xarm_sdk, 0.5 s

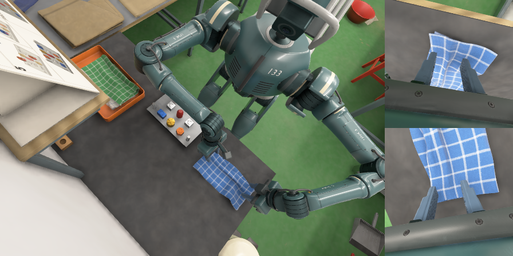R 397 76 35, 5 34 -94, 99 -14 0, 41. L 422 271 39, -4 -34 -94, 99 -13 1, 42. Base. Camera 668 26 800, -37 -10 -92, -60 78 16
right.set_servo_cartesian([397.2, 76.2, 35.5, 179.9, -19.9, 81.9])
right.set_gripper_position(314)
left.set_servo_cartesian([421.5, 271.0, 38.9, 179.5, 20.1, 82.5])
left.set_gripper_position(324)
base.move(0.0, 0.0, 0.0)

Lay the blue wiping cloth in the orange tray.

right.set_servo_cartesian([448.6, 70.5, 49.0, 181.5, -19.9, 81.7])
left.set_servo_cartesian([471.4, 253.2, 53.2, 181.3, 20.0, 83.4])
base.move(0.1, -0.3, 0.0)
